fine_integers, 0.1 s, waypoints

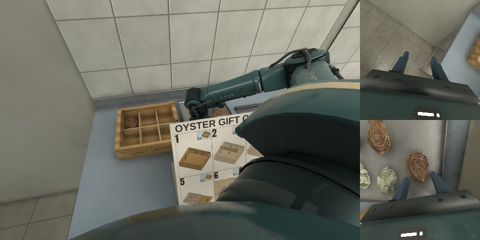R 361 -452 30, -10 -33 -94, -96 28 1, 56. L 483 218 204, 57 -10 -82, -16 -99 1, 56. Base. Head -42 46. Camera 89 -54 576, 52 -47 -72, -67 -74 0
36125,-45197,3027,17076,-22674,2987,5623,48324,21832,20445,29337,-2313,9278,5620,0,0,0,-7340,7979

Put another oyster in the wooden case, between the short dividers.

36048,-45228,2523,16993,-22764,3021,473,48312,21837,20510,29333,-2312,9283,5620,70,14,6,-7284,7964
